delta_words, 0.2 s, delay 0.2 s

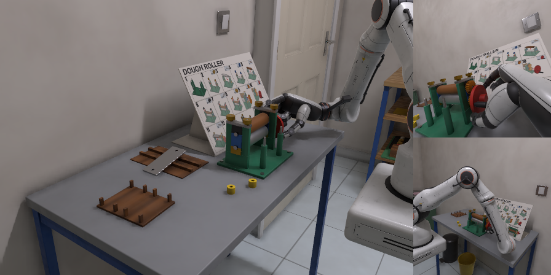R 224 421 1150, -71 42 -56, -70 -51 51, 54, tips 21 16 177, 20 118 178, 9 64 90, -14 60 80, -31 59 73. Base. Camera 496, 0 38 93, 100 -1 0

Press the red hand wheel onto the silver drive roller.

R left 4 near 7 tipaway 0 close 15t502534495i504467495m500500500r500500500l501499500 B500500500
